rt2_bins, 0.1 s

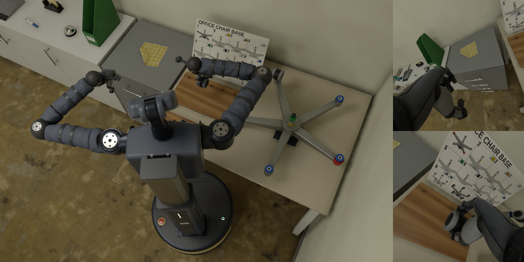R 494 -143 923, -17 11 -98, 83 -52 -21, 46, tips 15 17 124, 24 77 126, 6 79 126, -10 43 56, -22 41 51. L 462 307 992, -1 0 -100, -100 4 1, 28, tips 16 -17 107, 16 -77 107, 6 -43 74, -10 -40 66, -21 -39 60. Base. Camera -529 -237 2300, 47 8 -88, -2 -99 -11

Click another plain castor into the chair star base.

0 128 128 128 128 128 128 171 128 128 128 128 128 128 128 128 128 128 128 128 128 128 128 128 128 128 128 128 128 181 128 128 128 128 128 128 128 128 128 128 128 128 128 128 128 128 128 120
